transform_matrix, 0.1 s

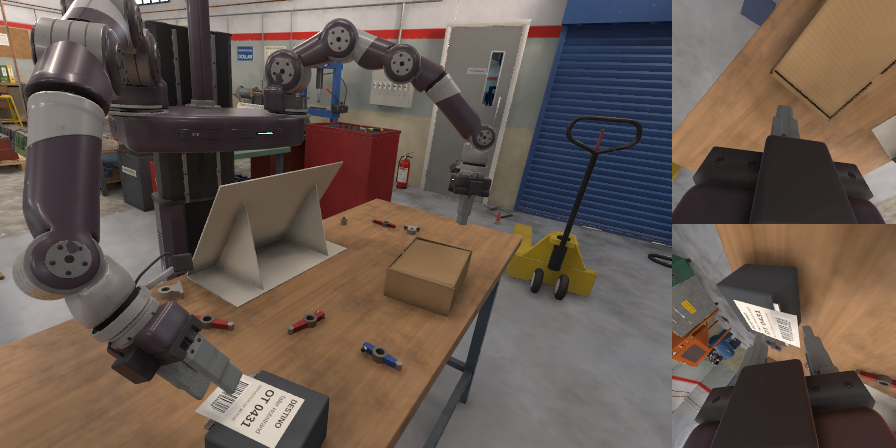R 585 -238 101, 30 56 -77, -73 -38 -56, 52. L 463 508 147, 5 -9 -99, -62 -78 4, 0. Base. Camera 937 -358 463, -71 61 -36, 63 77 7
right matrix: 0.612 -0.733 0.298 0.585 -0.733 -0.384 0.561 -0.238 -0.296 -0.561 -0.773 0.101; gripper: 0.052
left matrix: 0.783 -0.620 0.045 0.463 -0.615 -0.783 -0.093 0.508 0.093 0.045 -0.995 0.147; gripper: 0.000
base: 0.000 0.000 0.000

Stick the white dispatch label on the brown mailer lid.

right matrix: 0.611 -0.728 0.311 0.592 -0.738 -0.381 0.556 -0.229 -0.287 -0.569 -0.771 0.087; gripper: 0.036
left matrix: 0.783 -0.620 0.044 0.463 -0.615 -0.783 -0.093 0.508 0.092 0.046 -0.995 0.147
